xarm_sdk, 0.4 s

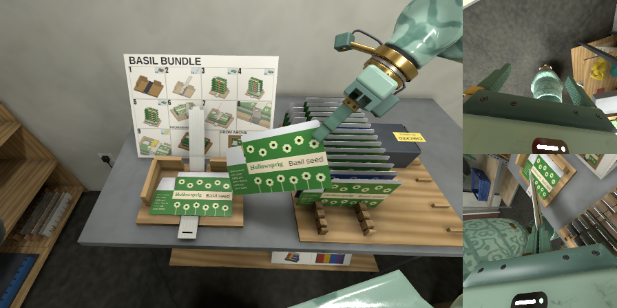R 361 -248 263, -8 61 -79, 58 -61 -53, 2. L 309 585 102, -6 -5 -100, 67 -74 0, 110. Base. Head -15 50. Camera 134 -20 537, 62 -17 -77, -26 -97 0
right.set_servo_cartesian([361.1, -248.1, 262.6, -145.8, -18.1, 31.5])
right.set_gripper_position(15)
left.set_servo_cartesian([309.4, 585.4, 101.9, -179.8, 4.4, 41.9])
left.set_gripper_position(850)
base.move(0.0, 0.0, 0.0)
head.move(-15.0, 50.0)

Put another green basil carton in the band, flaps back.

right.set_servo_cartesian([412.5, -152.3, 263.6, -139.3, 8.7, 17.4])
right.set_gripper_position(0)
left.set_servo_cartesian([309.6, 585.6, 101.5, -179.9, 4.5, 41.9])
base.move(-0.1, 0.0, 0.0)
head.move(-14.9, 50.0)
